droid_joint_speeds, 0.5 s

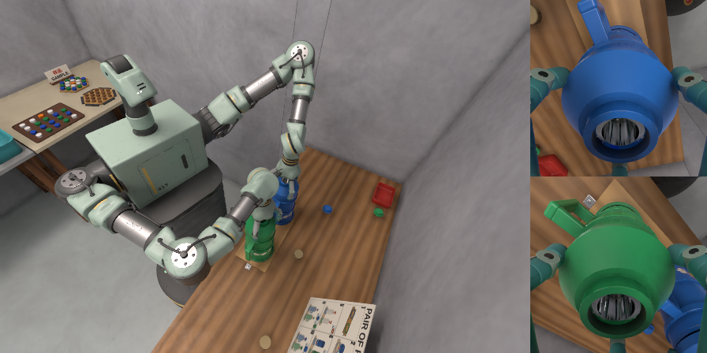R joints 88 -10 -87 94 -129 114 128, 361 154 240, 0 0 -100, -48 88 0, 104, tips 0 -61 147, 51 29 147, -53 29 147. L joints -27 126 7 138 -101 60 -111, 312 347 239, 0 0 -100, -89 -46 0, 104, tips 0 62 147, 52 -28 147, -52 -28 147. Torso joints 427. Base. Camera 645 -158 1025, -42 47 -78, 71 70 4

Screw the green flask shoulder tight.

[-0.21, -0.02, 0.22, 0.01, -0.44, 0.41, 1.31, 0.37, 0.000, 0.000, 0.000, 0.000, 0.000, 0.000, 0.000, 0.000, 0.000, 0.01, 0.11, -0.09, 0.00, 0.06, -0.16, -1.50, 0.37, 0.000, 0.000, 0.000, 0.002, 0.001, 0.000, -0.002, -0.001, 0.000, 0.000, 0.000, 0.000, 0.000]
